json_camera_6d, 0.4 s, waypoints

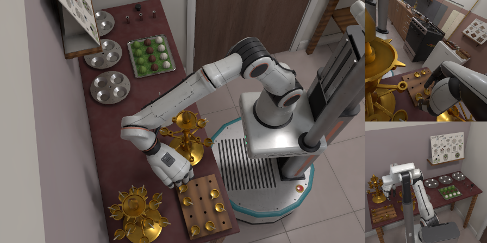R -11 188 1281, 8 41 91, 77 56 -32, 22, tips 21 36 177, 22 97 178, 9 62 105, -14 57 94, -30 56 84. Base. Camera 1358, 0 -47 -88
{"arm": {"position": [-0.011, 0.188, 1.281], "rotation": [0.637, -0.722, 0.269, 0.766, 0.555, -0.324], "gripper": 0.022, "thumb": [0.021, 0.036, 0.177], "index": [0.022, 0.097, 0.178], "middle": [0.009, 0.062, 0.105], "ring": [-0.014, 0.057, 0.094], "little": [-0.030, 0.056, 0.084]}, "base": [0.000, 0.000, 0.000]}

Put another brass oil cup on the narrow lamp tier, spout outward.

{"arm": {"position": [0.003, 0.243, 1.333], "rotation": [0.574, -0.760, 0.305, 0.815, 0.495, -0.302], "gripper": 0.022, "thumb": [0.021, 0.037, 0.177], "index": [0.021, 0.097, 0.178], "middle": [0.009, 0.062, 0.105], "ring": [-0.014, 0.057, 0.094], "little": [-0.030, 0.056, 0.084]}, "base": [0.000, 0.000, 0.000]}
